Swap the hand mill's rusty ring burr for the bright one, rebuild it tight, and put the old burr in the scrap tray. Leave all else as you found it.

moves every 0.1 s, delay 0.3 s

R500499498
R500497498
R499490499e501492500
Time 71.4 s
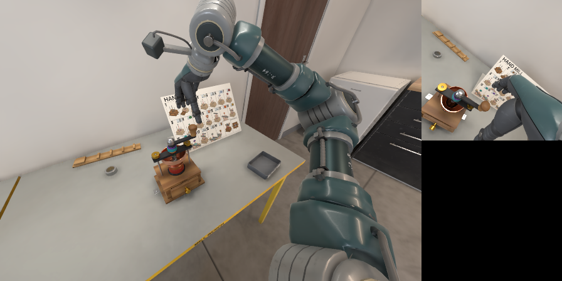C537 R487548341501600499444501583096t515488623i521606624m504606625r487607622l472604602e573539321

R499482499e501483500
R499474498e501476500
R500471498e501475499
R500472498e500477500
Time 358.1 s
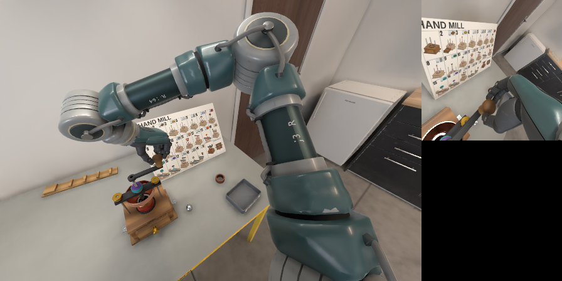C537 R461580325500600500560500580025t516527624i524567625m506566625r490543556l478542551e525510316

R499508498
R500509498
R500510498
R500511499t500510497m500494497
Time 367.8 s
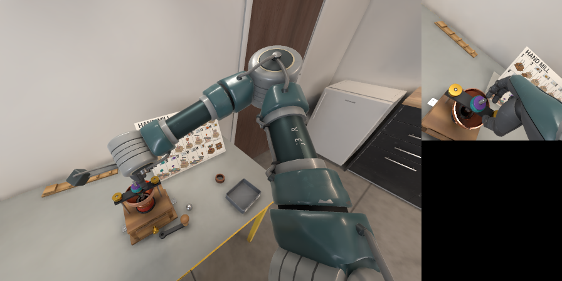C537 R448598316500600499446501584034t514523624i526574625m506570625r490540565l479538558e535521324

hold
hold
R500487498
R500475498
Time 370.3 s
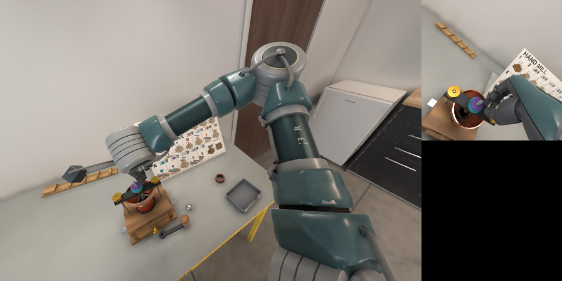C537 R448596316500600499446501584000t515540625i524553626m507552626r490540566l479538559e536519323

R501505498t504530483i495486493m498485491r500500497l501501497
Rt502520490i495491496m499489494r500500497l501501497
R500505497500499499500t501510495i497496498m499494497
Rt501502499i498500500m499499500r499500497l500500498
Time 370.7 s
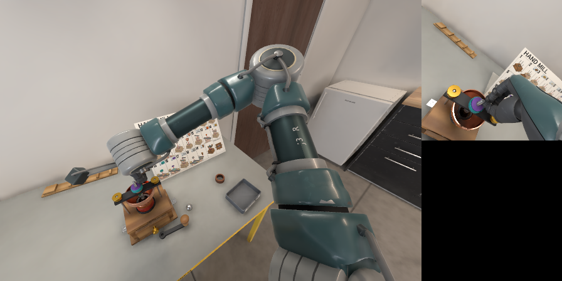C537 R448597316499600499446500584000t516548622i525548625m506548624r491540563l479539557e535520323

R501505499t500498500i500502501m500501501r499500497l500500498
R501505499m500502501l500500498
Rt500500499r500502499l500501499
Ri501502501r500502501l500500501
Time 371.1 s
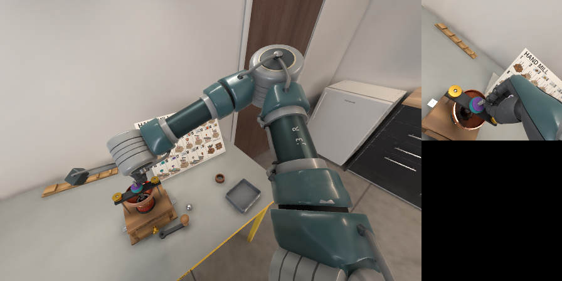C537 R447597316499600500445500584000t515546623i524549625m505548624r490540560l479540554e535521324

Rm499501500r500501501
Rt500496500i503507501m499505501r500500502
Rt500487501i503516503m500514502r500500503l501498503
Rt500481500i503522502m499519501r500500504l501498503
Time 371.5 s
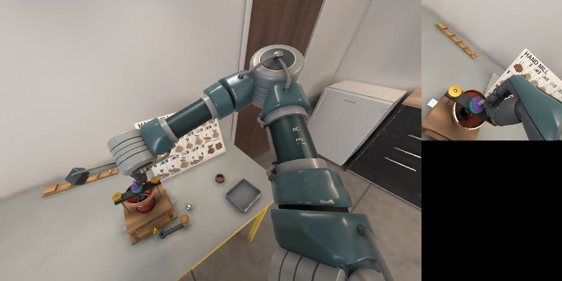C537 R447597317499600499445500584000t515543623i524548625m505549625r490542559l478541553e535521324

Rt501483501i502523502m501516500r500500504l501498503
Rt500491500i502525500r500500502l500500502
Ri501522499r500500502
Ri499506499m501500500l500500501
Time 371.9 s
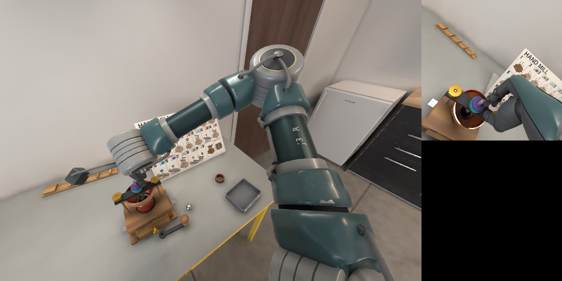C537 R447597316499600499445500583015t514529623i524553626m504565626r490541562l479538557e535521324

Rt500500501i499497500l500500501
Rr500499501
Ri499496500l500501501
Rt501501500i499498500m501499499r500499501
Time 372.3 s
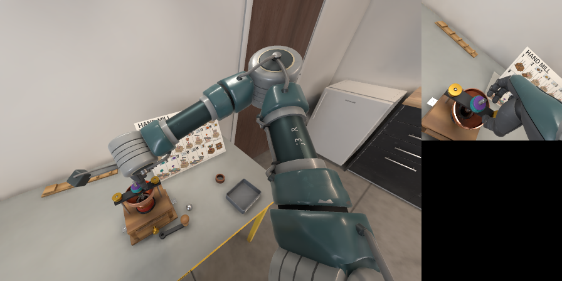C537 R448598316500600499445501584035t514523623i525575625m505570626r490541565l479538558e535521323

hold
hold
R500487499i500499500
R500475499
R500471498
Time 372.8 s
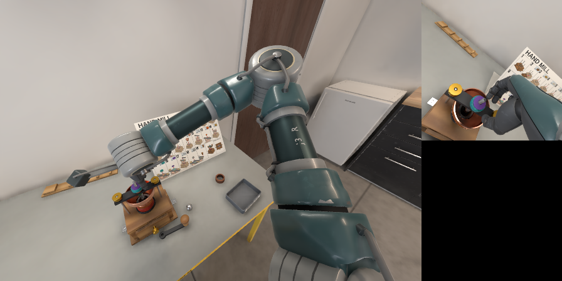C537 R448598316500600499445501584031t515524624i524570626m507569625r490540566l478539559e535521324

R500477498
R500486499
hold
hold
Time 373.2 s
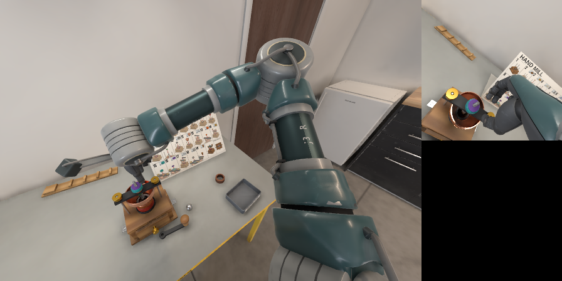C537 R448590316500600499445501584030t515524624i524569626m507569625r490540566l478539560e537518322

hold
R499504498t500504500i500494500m500496500
R499507498
R499509498t500504500i500494500m500495500
R500508499t500504500i500494500m500495500
